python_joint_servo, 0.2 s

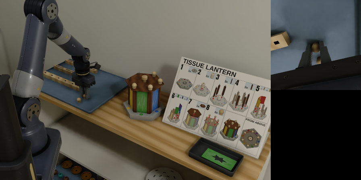R joints 27 36 101 0 43 10, 414 -181 22, 0 0 -100, -60 -80 0, 19. Torso joints 422. Base. Camera -862 -384 842, 85 -3 -53, -3 -100 1
arm.servo_j([0.472, 0.622, 1.764, -0.002, 0.751, 0.168])
arm.gripper.move(0.019)
torso.move(0.422)
base.move(0.000, 0.000, 0.000)

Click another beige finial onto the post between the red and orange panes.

arm.servo_j([0.477, 0.587, 1.752, -0.002, 0.798, 0.163])
arm.gripper.move(0.000)
